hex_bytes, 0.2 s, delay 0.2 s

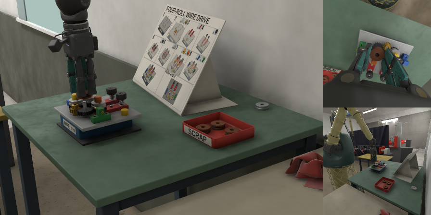R -226 382 1263, 0 100 0, -52 0 85, 36. Base. Camera 1379, -2 34 94, 100 5 0

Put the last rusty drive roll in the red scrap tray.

70D70880A800800800BA7800800800
